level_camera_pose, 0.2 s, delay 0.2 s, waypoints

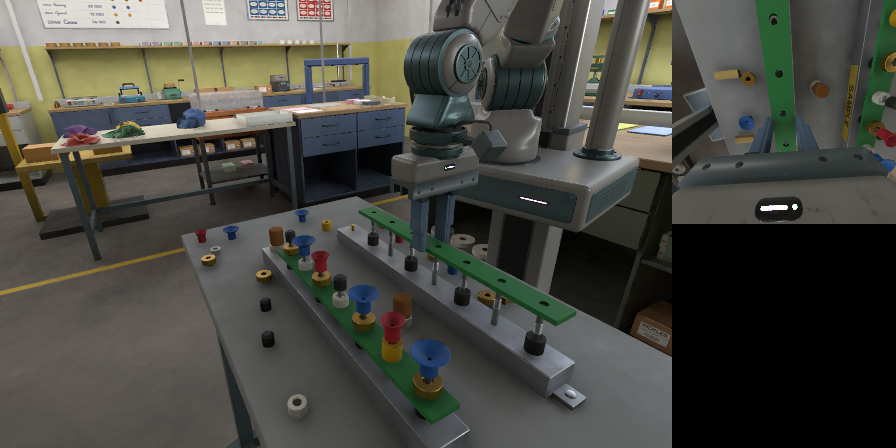R 124 228 468, 0 100 -1, -88 0 -48, 31. Base. Camera 326, -1 40 92, 100 4 0
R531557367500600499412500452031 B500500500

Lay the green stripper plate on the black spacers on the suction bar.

R531558367500600500413500451023
